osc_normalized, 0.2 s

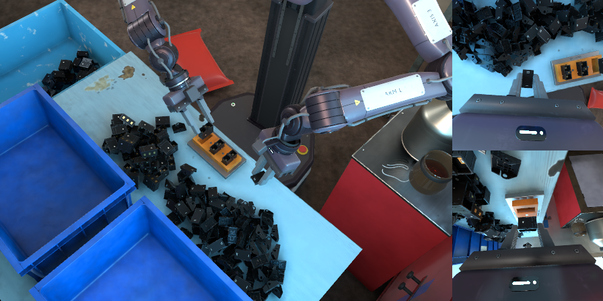R 414 32 82, 8 70 -71, -99 12 0, 41. L 454 252 104, 32 -14 -94, -40 -91 0, 22. Base. Camera 950 458 1043, -45 -29 -85, -61 79 6

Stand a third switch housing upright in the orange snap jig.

[0.000, -0.001, -0.007, 0.000, 0.000, 0.000, 0.44, 0.000, 0.000, 0.000, 0.000, 0.000, 0.000, 0.99, 0.000, 0.000, 0.000]
